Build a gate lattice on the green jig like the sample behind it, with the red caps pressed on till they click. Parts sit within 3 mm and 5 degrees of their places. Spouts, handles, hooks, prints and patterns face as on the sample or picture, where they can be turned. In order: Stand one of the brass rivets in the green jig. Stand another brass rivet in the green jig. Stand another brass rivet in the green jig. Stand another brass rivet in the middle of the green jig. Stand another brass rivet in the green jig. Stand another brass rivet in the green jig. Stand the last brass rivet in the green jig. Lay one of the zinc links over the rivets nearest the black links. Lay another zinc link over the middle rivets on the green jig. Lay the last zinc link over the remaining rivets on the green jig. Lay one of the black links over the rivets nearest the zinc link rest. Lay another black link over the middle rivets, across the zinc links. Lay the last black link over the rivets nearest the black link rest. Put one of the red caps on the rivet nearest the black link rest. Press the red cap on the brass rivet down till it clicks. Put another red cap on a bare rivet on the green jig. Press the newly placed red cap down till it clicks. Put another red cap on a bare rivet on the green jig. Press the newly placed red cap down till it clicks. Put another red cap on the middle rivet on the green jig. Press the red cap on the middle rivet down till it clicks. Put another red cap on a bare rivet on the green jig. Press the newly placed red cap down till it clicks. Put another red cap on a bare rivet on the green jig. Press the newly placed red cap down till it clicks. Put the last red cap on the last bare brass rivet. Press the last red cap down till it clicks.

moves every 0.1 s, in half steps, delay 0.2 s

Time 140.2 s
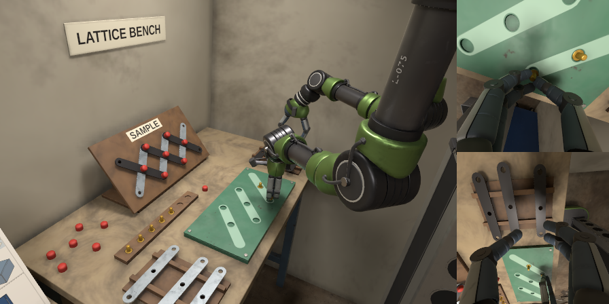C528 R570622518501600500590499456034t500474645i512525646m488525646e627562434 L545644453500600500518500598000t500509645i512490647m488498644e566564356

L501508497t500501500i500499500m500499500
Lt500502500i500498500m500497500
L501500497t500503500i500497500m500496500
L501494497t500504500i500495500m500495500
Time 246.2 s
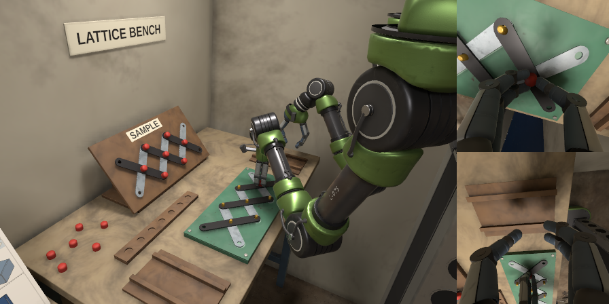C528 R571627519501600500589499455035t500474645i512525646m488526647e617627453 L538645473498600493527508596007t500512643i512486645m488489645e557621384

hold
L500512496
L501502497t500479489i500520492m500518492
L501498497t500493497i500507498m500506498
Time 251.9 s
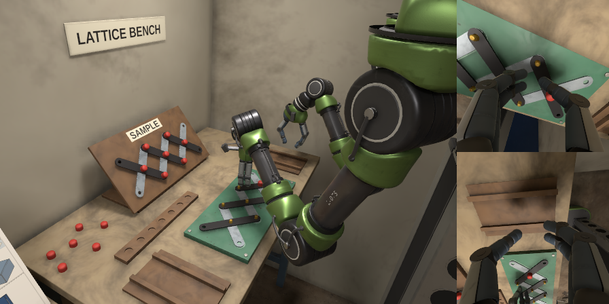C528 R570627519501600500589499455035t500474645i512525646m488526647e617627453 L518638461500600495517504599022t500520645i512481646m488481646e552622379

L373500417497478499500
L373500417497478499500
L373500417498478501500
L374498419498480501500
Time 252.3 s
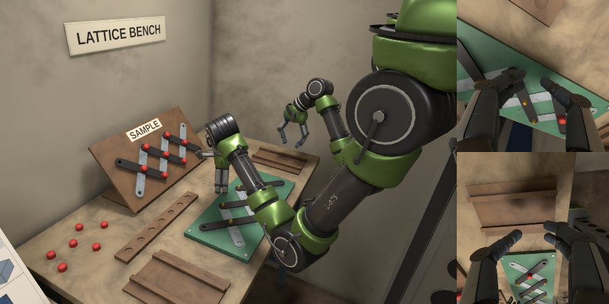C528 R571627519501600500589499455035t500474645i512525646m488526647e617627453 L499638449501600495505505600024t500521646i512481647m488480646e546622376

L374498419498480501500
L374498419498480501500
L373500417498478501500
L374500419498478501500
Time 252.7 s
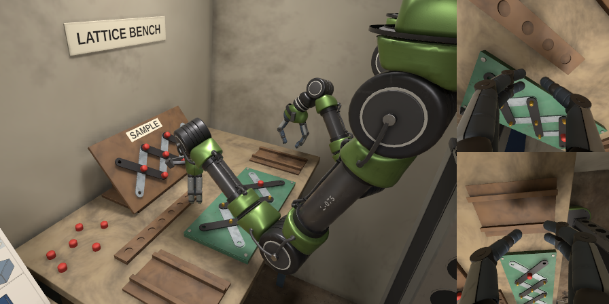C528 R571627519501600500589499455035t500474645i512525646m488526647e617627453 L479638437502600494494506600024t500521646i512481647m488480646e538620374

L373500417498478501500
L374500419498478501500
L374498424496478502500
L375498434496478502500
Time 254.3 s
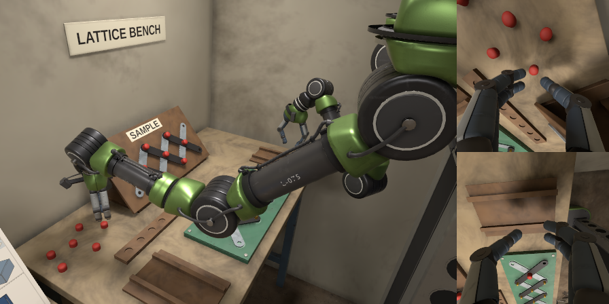C528 R570627519501600500589499455035t500474645i512525646m488526647e617627453 L419642420505600492460509591024t500521646i512481647m488480646e504598377

hold
L502504499
L504510498
L504520498
L504526498501500502500
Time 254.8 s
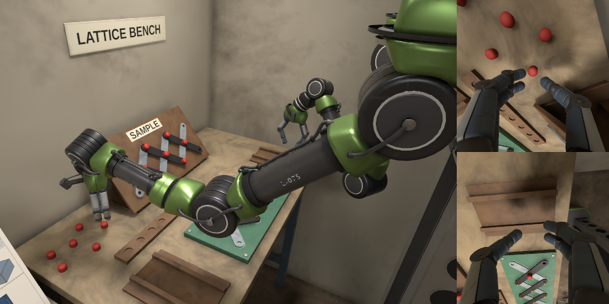C528 R570628519501600500589499455035t500474645i512525646m488526647e617627453 L419643420504600492460509591024t500521646i512481647m488480646e504598377

L503532496
L503534496
L501530497501500502500
L502522499t500496500i500504500m500504500
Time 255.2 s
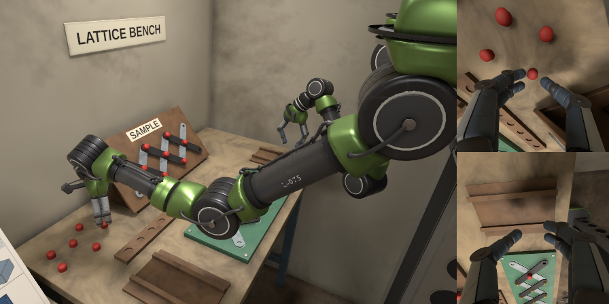C528 R570628519501600500589499455035t500474645i512525646m488526647e617627453 L420647420504600492460509591024t500521646i512481647m488480646e505599377

L502514499t500495500i500505500
Lt500495500i500505500m500504500
Lt500495500i500505500m500504500
Lt500497500i500502500m500504500
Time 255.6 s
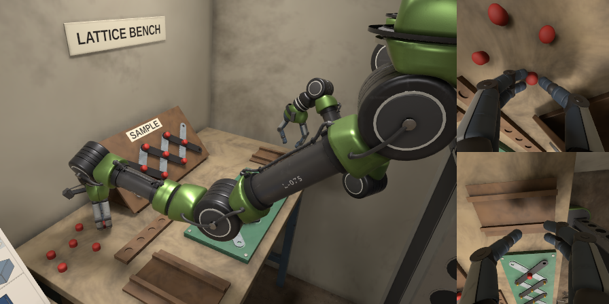C528 R571627519501600500589499455035t500474645i512525646m488526647e617627453 L419650420503600493460508591016t500517646i512484647m488484646e505600377

Lt500501500i500500499m500505500
L503504496i500500499m500505500
L503498496t500501500m500505500
L503486496t500494498i500505499m500502499
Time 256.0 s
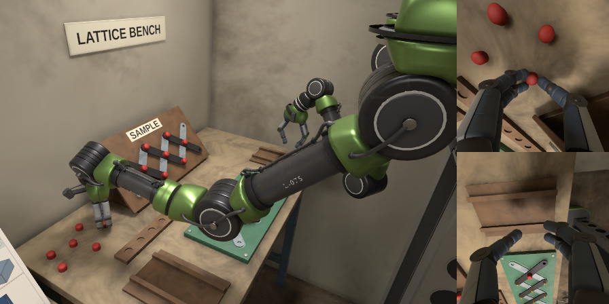C528 R571628519501600500589499455035t500474645i512525646m488526647e617627453 L419650420503600493460508591013t500516645i512484646m488488647e505600377

L505468497t500487495i500509497m500506497
L512448496t500485494i500511497m500508496
L533438494t500489496i500509497m500507497
L557442488t500491497
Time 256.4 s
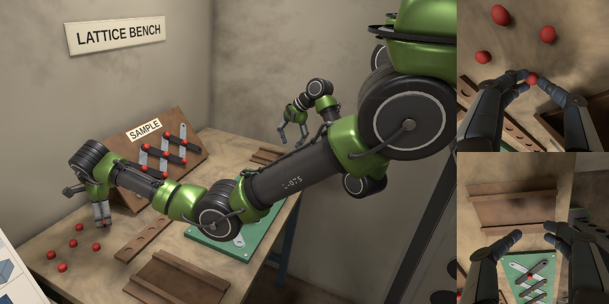C528 R570628519501600500589499455035t500474645i512525646m488526647e617627453 L420647420503600493460508591010t500514644i512485646m488489646e505600377

L588454483i500510496
L613468479t500489496i500511496m500508497
L629480484500502500500t500487495i500512495m500509496
L637486494500504500500t500486494i500513495m500510495
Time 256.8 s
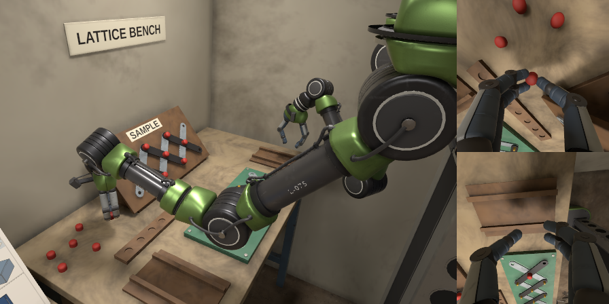C528 R570628519501600500589499455035t500474645i512525646m488526647e617627453 L431639418503600493460508591010t500514645i512485646m488489646e513607375

L634492515500510500500
L632494537501514497500
L627498558501520497500
L624498573499522498500
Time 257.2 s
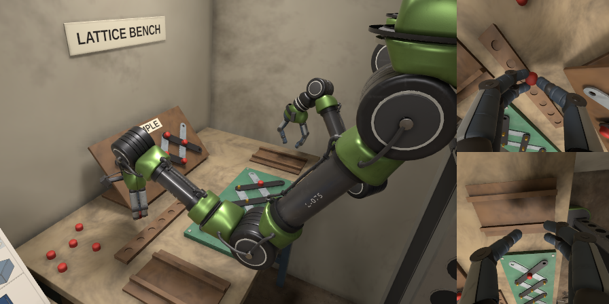C528 R571627519501600500589499455035t500474645i512525646m488526647e617627453 L451637419502600493464507593009t500513645i512485646m488489646e527616372

L621498581499524498500
L620498586499524498500t500491497i500510496m500506498
L620500586499526498500
L620500586502526499500i500511496
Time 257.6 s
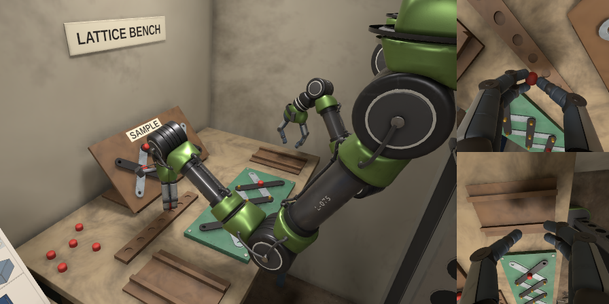C528 R570628519501600500589499455035t500474645i512525646m488526647e617627453 L470637431502600492475508597009t500513645i512485646m488489646e537619374

L621500585502526499500i500510496
L621498585502524499500t500490496
L620498586502524499500i500511496
L620498586500524500500t500488495i500512495m500508497
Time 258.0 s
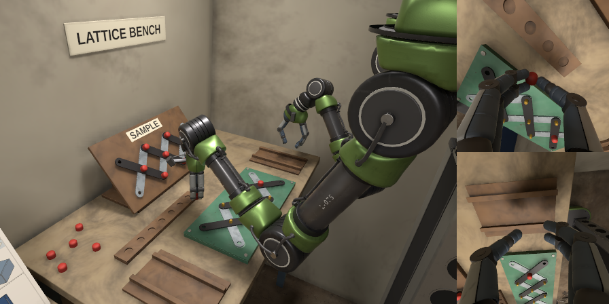C528 R570628519501600500589499455035t500474645i512525646m488526647e617627453 L488637445500600492489508599010t500514645i512486646m488489646e543621377

L619500585500524500500
L615500582501524497500
L603504572501522497500i500513495m500509496
L586506561502518499500t500487494
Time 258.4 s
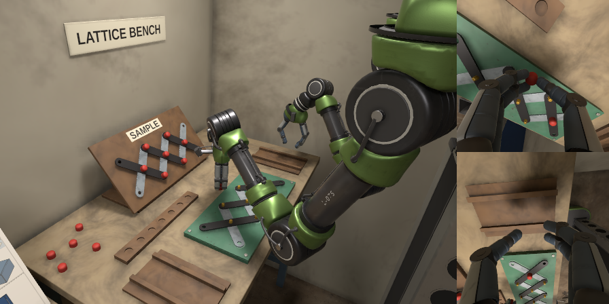C528 R571628519501600500589499455035t500474645i512525646m488526647e617627453 L507637458499600492502508600009t500514645i512486646m488489646e548620381

L560508541502512499500i500514494
L538506525502508499500m500509496
hold
L509502504
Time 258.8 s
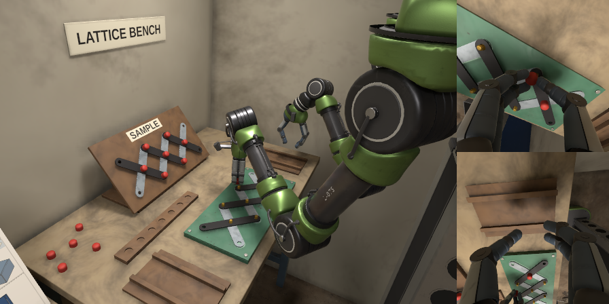C528 R571628520501600500589499455035t500474645i512525646m488526647e617627453 L518638467499600492510508599009t500513644i512486646m488489646e551620384

hold
hold
hold
hold
hold
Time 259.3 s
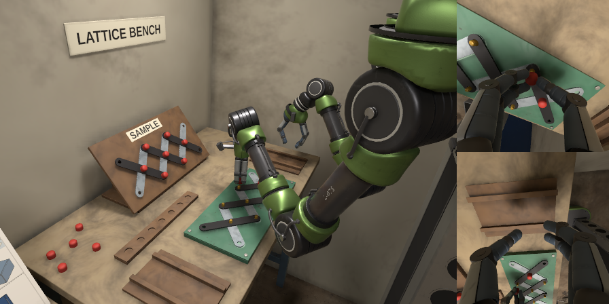C528 R571628519501600500589499455035t500474645i512525646m488526647e617627453 L519639467500600492511508599009t500513644i512486646m488489646e551620384

L500498496
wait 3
L500502496
L500506496
L500512496
L498516496
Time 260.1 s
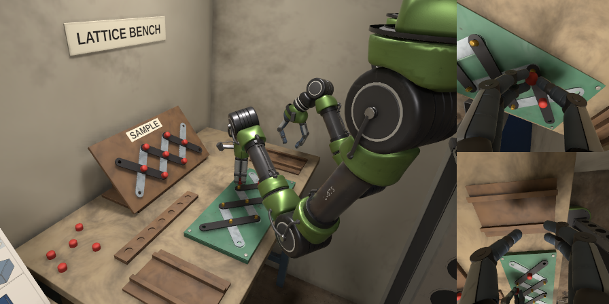C528 R571628519501600500589499455035t500474645i512525646m488526647e617627453 L519639467500600492511508599009t500513644i512486646m488489646e551620384

L499520498
L501522497
L501520497
L501516497
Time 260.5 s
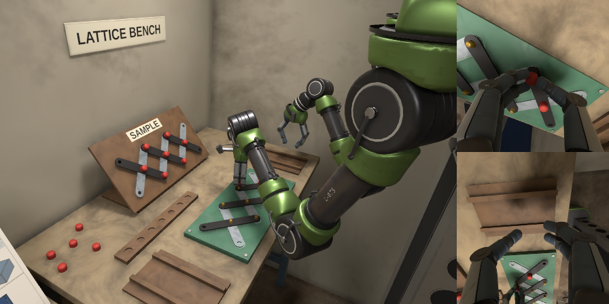C528 R571628519501600500589499455035t500474645i512525646m488526647e617627453 L518642467500600492511508599009t500513644i512486646m488489646e552621383

L501510497
hold
hold
hold
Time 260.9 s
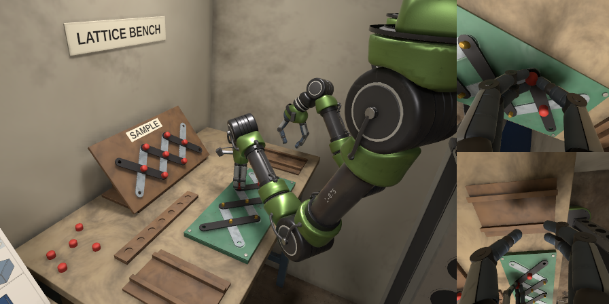C528 R571628519501600500589499455035t500474645i512525646m488526647e617627453 L518644467499600492511508599009t500514644i512486646m488490645e552621382

Lt500494498i500507498m500504499
Lt500499500i500500501m500500501
Lt500501500i500499500m500498500
Lt500503500i500497500m500497500
Li500497499m500497499
Lt500502500
